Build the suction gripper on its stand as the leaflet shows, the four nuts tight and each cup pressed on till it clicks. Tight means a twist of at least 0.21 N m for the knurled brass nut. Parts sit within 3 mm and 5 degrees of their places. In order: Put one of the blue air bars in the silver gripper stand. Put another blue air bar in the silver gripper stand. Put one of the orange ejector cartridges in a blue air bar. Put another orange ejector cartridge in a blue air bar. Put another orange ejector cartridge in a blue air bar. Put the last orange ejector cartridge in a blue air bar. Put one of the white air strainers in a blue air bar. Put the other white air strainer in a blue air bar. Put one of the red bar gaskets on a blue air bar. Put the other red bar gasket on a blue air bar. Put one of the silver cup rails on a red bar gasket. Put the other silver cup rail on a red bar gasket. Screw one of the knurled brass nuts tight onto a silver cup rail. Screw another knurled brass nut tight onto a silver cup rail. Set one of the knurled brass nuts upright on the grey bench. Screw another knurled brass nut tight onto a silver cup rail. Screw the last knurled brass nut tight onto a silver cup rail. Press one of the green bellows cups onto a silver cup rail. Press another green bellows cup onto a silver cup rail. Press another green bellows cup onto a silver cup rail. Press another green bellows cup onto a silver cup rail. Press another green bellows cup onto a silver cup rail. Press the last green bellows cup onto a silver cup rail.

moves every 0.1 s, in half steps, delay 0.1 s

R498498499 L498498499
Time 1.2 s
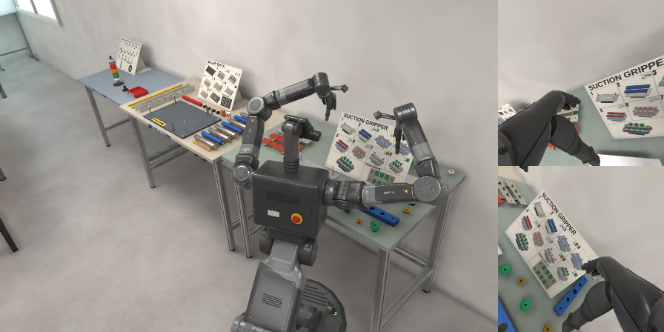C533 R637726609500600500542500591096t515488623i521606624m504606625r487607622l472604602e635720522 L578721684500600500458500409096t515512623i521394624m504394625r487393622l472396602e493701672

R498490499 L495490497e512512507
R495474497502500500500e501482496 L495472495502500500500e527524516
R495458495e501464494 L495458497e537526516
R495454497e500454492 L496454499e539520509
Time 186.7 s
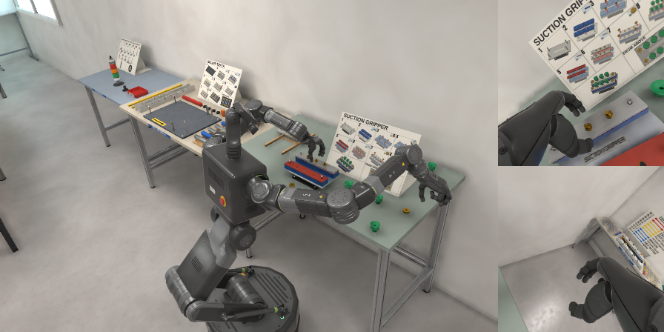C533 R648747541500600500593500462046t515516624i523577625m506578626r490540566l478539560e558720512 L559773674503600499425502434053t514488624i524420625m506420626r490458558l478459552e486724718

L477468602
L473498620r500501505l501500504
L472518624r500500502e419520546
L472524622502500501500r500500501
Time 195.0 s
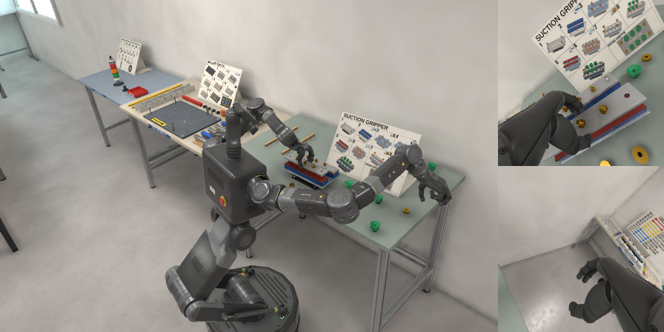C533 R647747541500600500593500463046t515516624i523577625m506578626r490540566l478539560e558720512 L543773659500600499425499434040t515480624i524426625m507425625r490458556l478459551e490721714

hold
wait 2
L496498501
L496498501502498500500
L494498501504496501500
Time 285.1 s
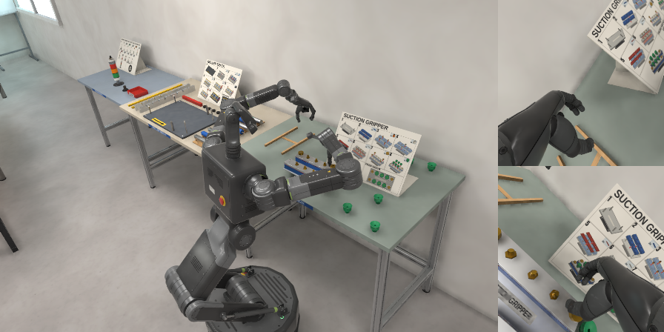C533 R580776662500600500562500578040t524517624i524572625m506572625r490541559l478541553e575726563 L553755739500600500402500479053t515487624i523419625m507419625r490460566l479461559e454727734

R515498468t487505499r500500502l500500502
R506498464t485497500r500500502
R496502464t483490501r500500502
R483504473t486483502l500500502
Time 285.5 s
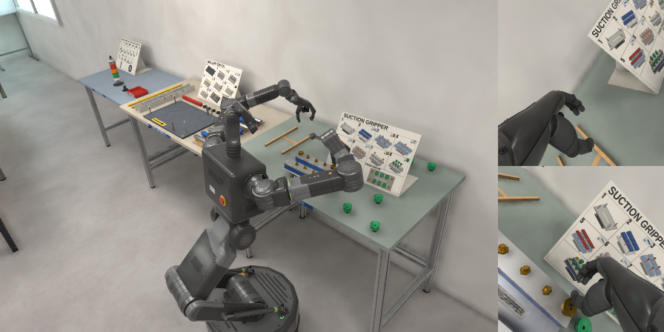C533 R583775659500600501563499578022t519536621i524573625m506573625r490540563l478540557e575726559 L554755739500600500402500480053t515487624i523419625m507419625r490460566l479461559e455727734

R474502486t491479503r500500502
R473500500t499484502
R481498509t506496502e499492513
R487500515t509503501l501499501e499492521
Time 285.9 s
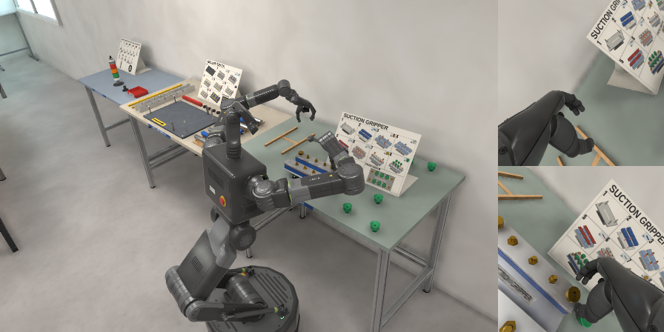C533 R579776655500600500562500578041t505517623i524573625m506573625r490540566l478540559e575727557 L554754739500600500402500480053t515487624i523419625m507419625r490460566l479461559e454727734

R492498518t508506500
R498498519t508507500
R509496520t507510500
R517498519t506513499
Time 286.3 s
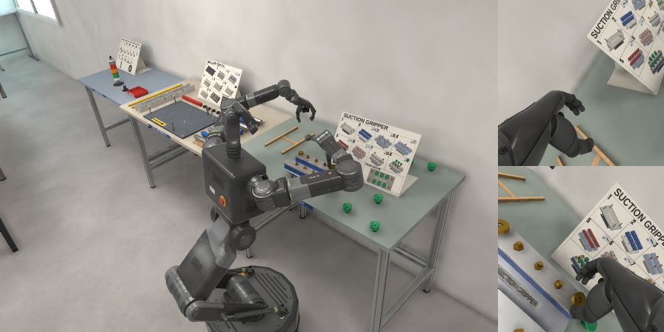C533 R577776658500600500562500578046t512512625i524573625m506573625r490540566l479539560e575725561 L554754739500600500402500480053t515487624i523419625m507419625r490460566l479461559e454727734

R524498513t502515499
R529498501t498517498
R526498490t494513498
R521498476
